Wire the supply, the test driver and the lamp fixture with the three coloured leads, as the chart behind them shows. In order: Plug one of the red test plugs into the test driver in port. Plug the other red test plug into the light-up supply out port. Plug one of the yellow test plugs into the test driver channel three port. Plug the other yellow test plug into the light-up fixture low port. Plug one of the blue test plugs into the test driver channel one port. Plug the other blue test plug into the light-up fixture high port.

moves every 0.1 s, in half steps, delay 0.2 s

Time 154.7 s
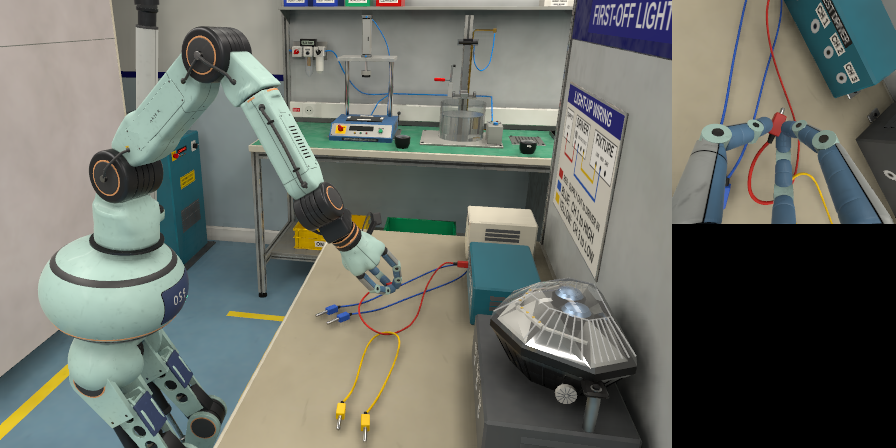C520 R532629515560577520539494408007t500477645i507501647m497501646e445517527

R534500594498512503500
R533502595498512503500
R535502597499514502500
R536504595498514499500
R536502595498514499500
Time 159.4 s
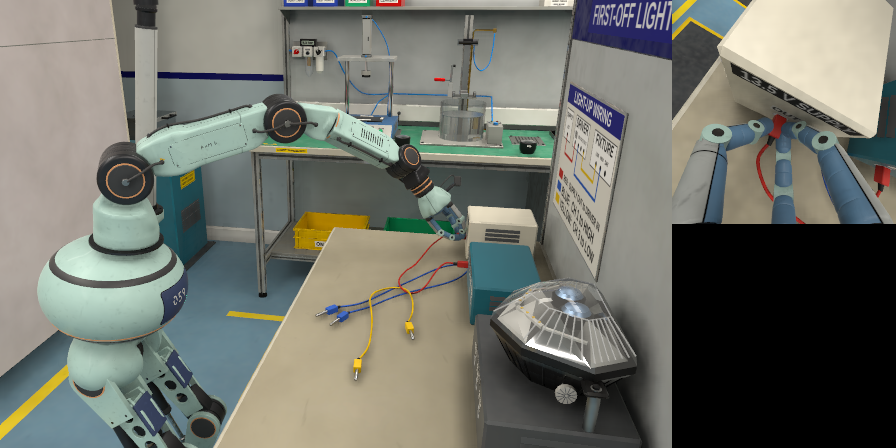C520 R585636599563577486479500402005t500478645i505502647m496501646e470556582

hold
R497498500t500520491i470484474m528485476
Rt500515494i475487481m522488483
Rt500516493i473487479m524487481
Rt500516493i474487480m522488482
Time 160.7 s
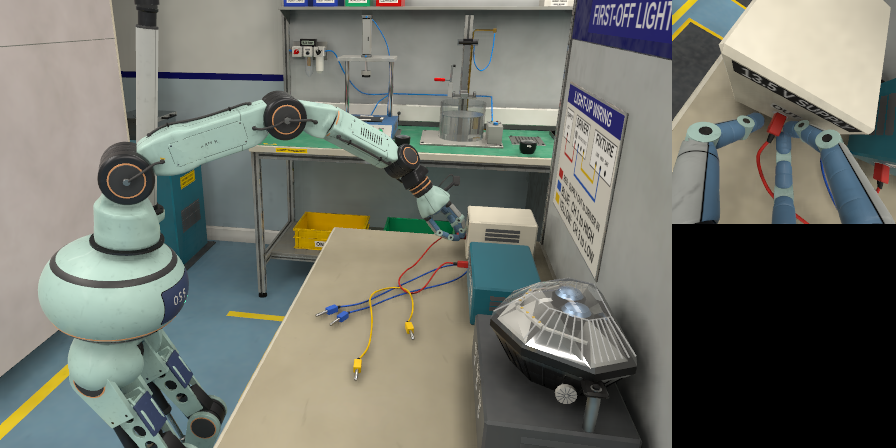C520 R584636599563576486479500402017t500466645i508503647m494503646e469554582

Rt500505502
hold
hold
Rt500501500
hold
hold
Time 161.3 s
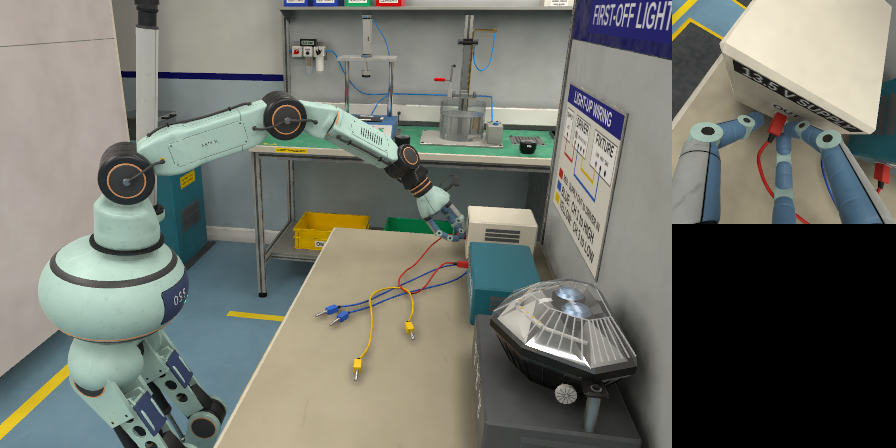C520 R584636599563576486479500402018t500466647i508504647m493504647e469554582

R484482495500506500500
R466464489500512500500
R457458470500522500500
R457468447499530502500
R460476430499534502500
R462482421500536503500
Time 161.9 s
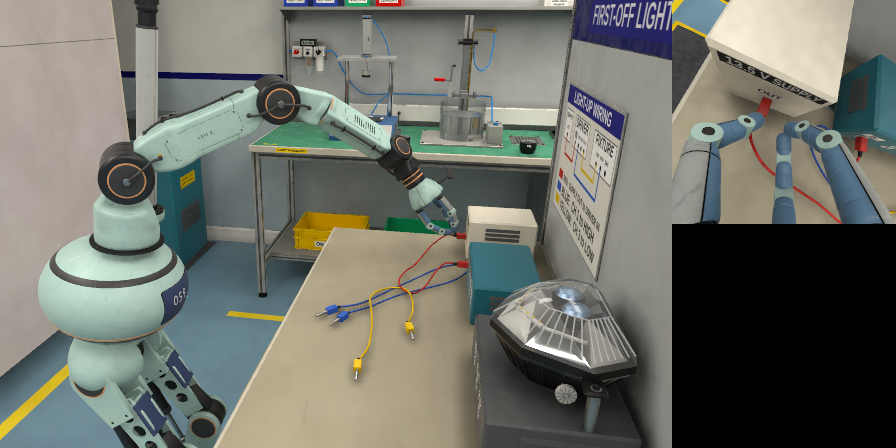C520 R577629594561576479467500406018t500466647i508504647m493504647e466545581

R463488417500536503500
R464490418500536500500
R464494415500536500500
R464498415499536502500
R463500417499536502500
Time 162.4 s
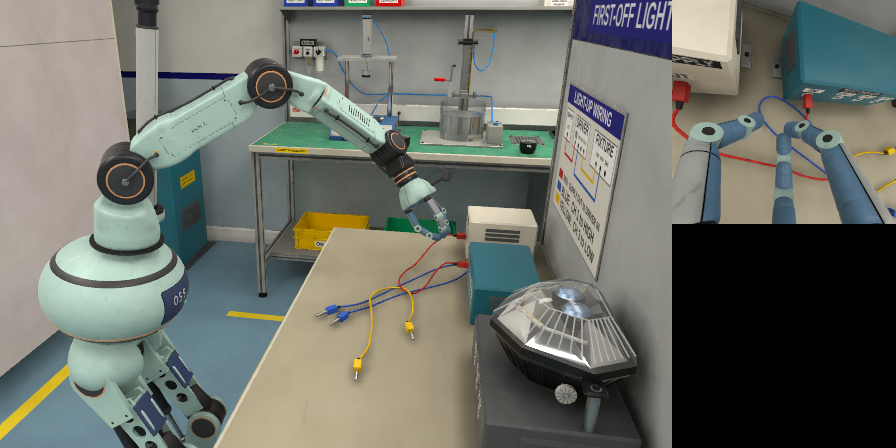C520 R567625574552577463441501419018t500466647i508504647m493504647e462535575

R462500414499536502500
R464500415499534502500
R464500415499534502500
R464500415499536502500
R463502417499536502500
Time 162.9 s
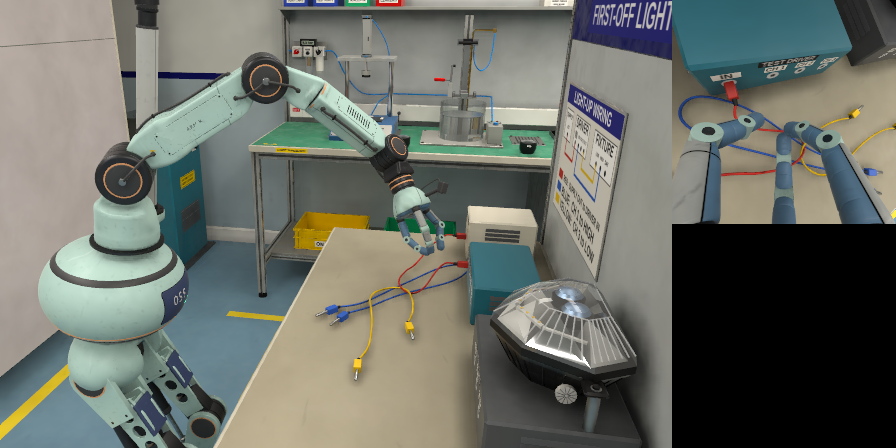C520 R555625548535577447416500446018t500466647i508504647m493504647e461531568

R464504418500534500500
R464510418500534500500
R466520419499534502500
R468528423499534502500
R472530434500528500500
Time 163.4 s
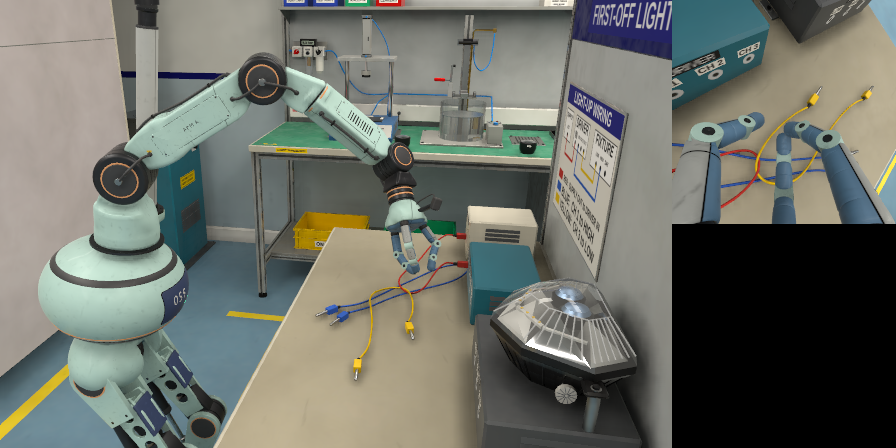C520 R544627525515577439403500476018t500466647i508504647m493504647e462531559

R475526446500522500500
R483518462500514500500
R490510477500508500500
R494504488
hold
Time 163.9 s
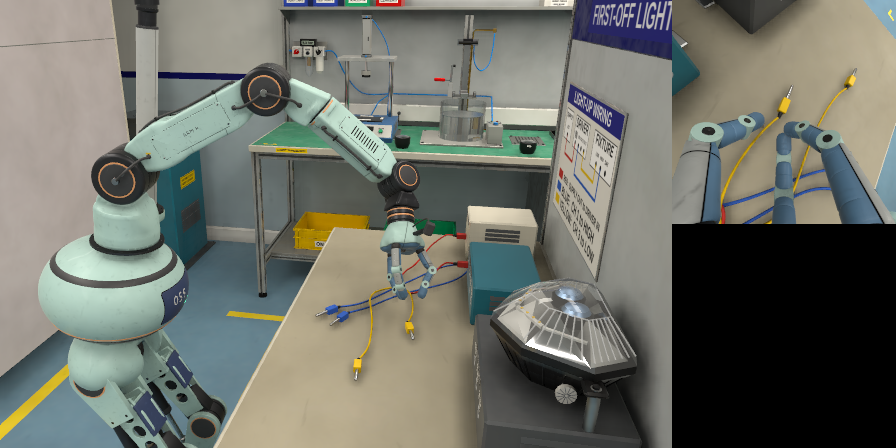C520 R538634510502578437400500497018t500466647i508504647m493504647e465536552

hold
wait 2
R499518482500498500500
R496534462500496500500
R494540458500494500500
R495536466500494500500
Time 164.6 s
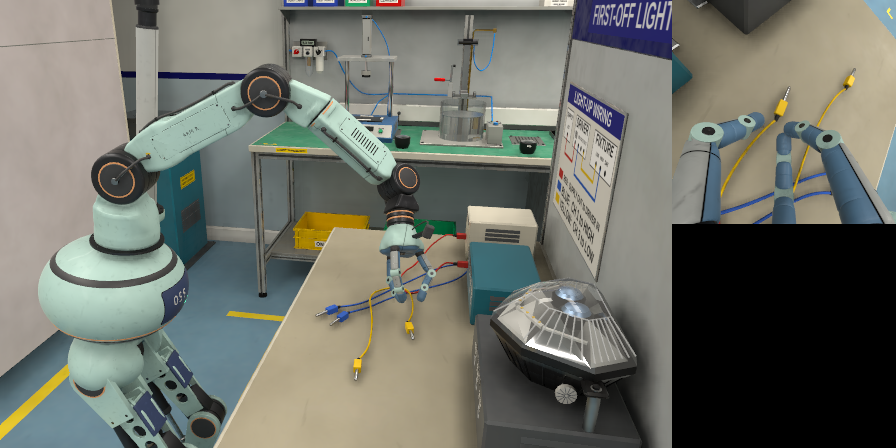C520 R537635507502578437400500497018t500466647i508504647m493504647e466537550

R497530480
R499524492
R501514498
hold
R500502500m499500501
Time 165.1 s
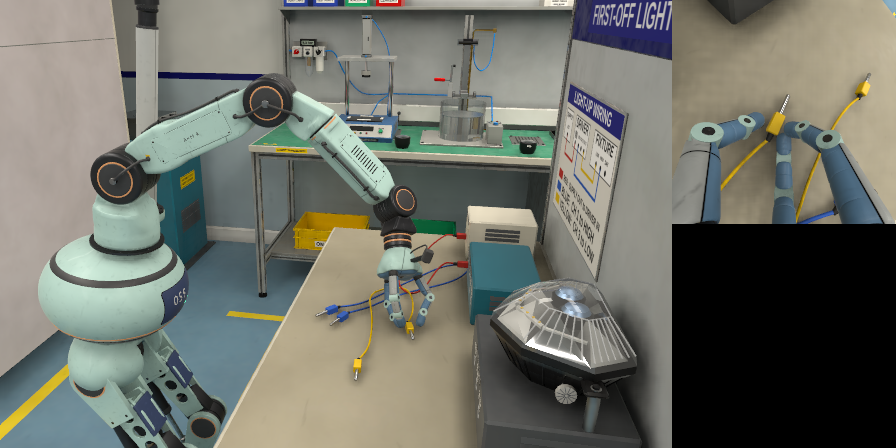C520 R536644500504578437400500494018t500466647i508504647m493504647e467541546

Rm498500501
Rm497500502
Rm496500502
Rm495500502
Rm494500502
Rt500505500i495498499m503498500
R500504500
Rt500505500
R500504500t500505500i496499499
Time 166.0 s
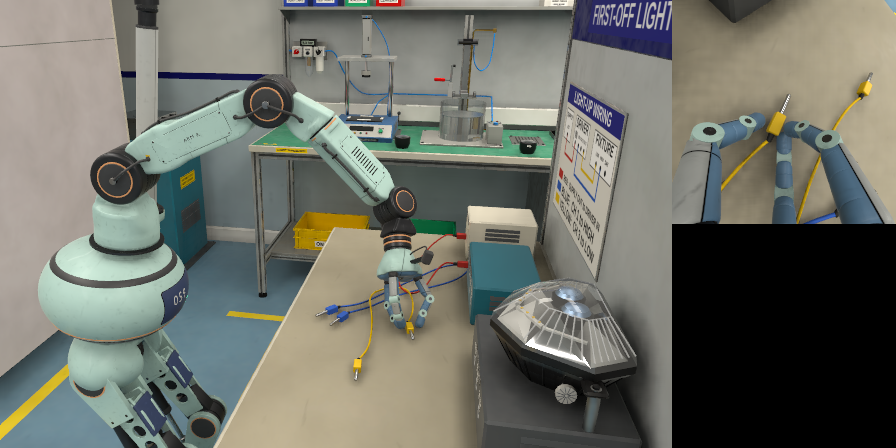C520 R536645500504578437400500494015t500469647i507504647m494503647e468541546

R501506498t500505500
Rt500505500
Rt500501500i495499498
Rt500510496i482492490m513492492
Rt500520490i471485478m523486480
Rt500526486i465482468m530482471
